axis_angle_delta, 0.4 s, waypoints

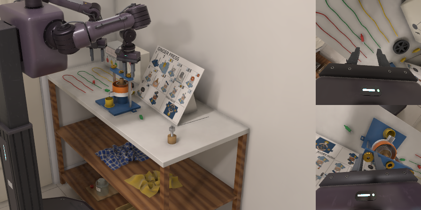R 481 -78 194, 0 0 -100, -43 90 0, 29. L 547 309 151, 0 0 -100, 64 -77 0, 48. Base. Camera -760 -1754 1040, 58 68 -44, 76 -65 0

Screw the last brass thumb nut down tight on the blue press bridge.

right position: 0.0 0.0 -0.1; rotation: 0.01 0.03 -1.00 10.3; gripper: 0.0
left position: 0.0 0.0 0.0; rotation: 0.94 0.33 -0.06 0.1
base: 0.0 0.0 0.0
